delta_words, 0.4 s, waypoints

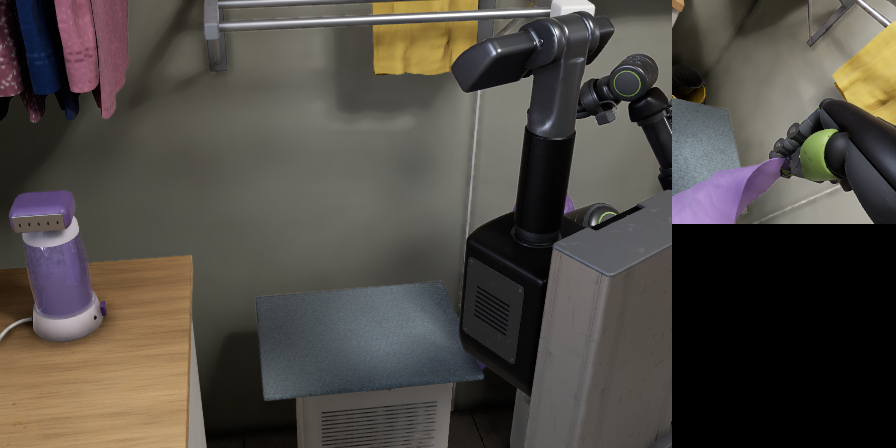R 360 629 1374, -17 98 12, -80 -21 57, 0, tips 6 48 110, 24 49 109, 9 57 117, -12 48 55, -26 46 51. Camera 1149, 0 50 87, 100 1 0

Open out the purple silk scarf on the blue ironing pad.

R right 0 tipaway 0t517535479i497489494m494474486r500499500l500500500
